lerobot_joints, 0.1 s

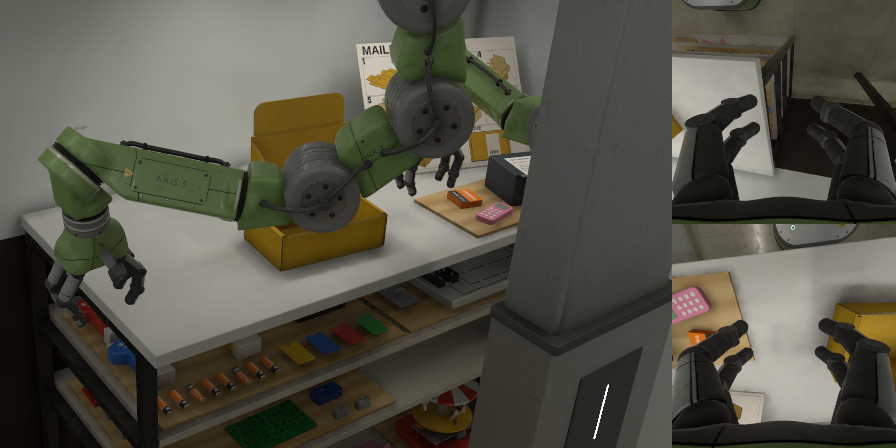R joints 4 -29 58 74 47 -129 -42, 420 -215 110, 0 2 -100, 8 100 2, 78, tips 19 -47 146, 18 47 146, -18 46 146, -18 -47 146. L joints 58 -11 48 64 62 -129 -99, 349 497 110, 21 -17 -96, 3 98 -17, 59, tips 19 37 146, 18 -38 146, -18 -38 146, -18 38 146. Torso joints 820. Base. Camera -706 965 826, 68 -58 -45, -62 -78 8
{"right_j1.pos": 3.8, "right_j2.pos": -28.6, "right_j3.pos": 57.8, "right_j4.pos": 73.7, "right_j5.pos": 47.5, "right_j6.pos": -129.1, "right_j7.pos": -42.4, "right_grip.pos": 62, "right_thumb_x.pos": 18.7, "right_thumb_y.pos": -47.4, "right_thumb_z.pos": 146.4, "right_index_x.pos": 18.4, "right_index_y.pos": 46.6, "right_index_z.pos": 146.2, "right_middle_x.pos": -18.4, "right_middle_y.pos": 46.4, "right_middle_z.pos": 146.4, "right_ring_x.pos": -18.4, "right_ring_y.pos": -47.4, "right_ring_z.pos": 146.4, "left_j1.pos": 57.9, "left_j2.pos": -11.2, "left_j3.pos": 48.5, "left_j4.pos": 64.0, "left_j5.pos": 62.4, "left_j6.pos": -128.9, "left_j7.pos": -99.0, "left_grip.pos": 47, "left_thumb_x.pos": 18.8, "left_thumb_y.pos": 37.5, "left_thumb_z.pos": 146.3, "left_index_x.pos": 18.4, "left_index_y.pos": -37.8, "left_index_z.pos": 146.3, "left_middle_x.pos": -18.4, "left_middle_y.pos": -37.6, "left_middle_z.pos": 146.5, "left_ring_x.pos": -18.4, "left_ring_y.pos": 37.8, "left_ring_z.pos": 146.4, "t1.pos": 819.9, "forward.pos": 0.0, "left.pos": 0.0, "turn_left.pos": 0.0}

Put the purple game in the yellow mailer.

{"right_j1.pos": 3.7, "right_j2.pos": -28.7, "right_j3.pos": 57.8, "right_j4.pos": 73.8, "right_j5.pos": 47.3, "right_j6.pos": -129.0, "right_j7.pos": -42.3, "right_grip.pos": 62, "right_thumb_x.pos": 18.7, "right_thumb_y.pos": -48.0, "right_thumb_z.pos": 146.6, "right_index_x.pos": 18.4, "right_index_y.pos": 46.9, "right_index_z.pos": 146.2, "right_middle_x.pos": -18.4, "right_middle_y.pos": 46.8, "right_middle_z.pos": 146.4, "right_ring_x.pos": -18.4, "right_ring_y.pos": -47.6, "right_ring_z.pos": 146.5, "left_j1.pos": 57.9, "left_j2.pos": -11.2, "left_j3.pos": 48.4, "left_j4.pos": 64.0, "left_j5.pos": 62.2, "left_j6.pos": -128.8, "left_j7.pos": -99.1, "left_grip.pos": 47, "left_thumb_x.pos": 18.8, "left_thumb_y.pos": 37.6, "left_thumb_z.pos": 146.3, "left_index_x.pos": 18.4, "left_index_y.pos": -38.0, "left_index_z.pos": 146.3, "left_middle_x.pos": -18.4, "left_middle_y.pos": -37.9, "left_middle_z.pos": 146.5, "left_ring_x.pos": -18.4, "left_ring_y.pos": 38.1, "left_ring_z.pos": 146.5, "t1.pos": 819.9, "forward.pos": 0.0, "left.pos": -0.5, "turn_left.pos": -0.1}
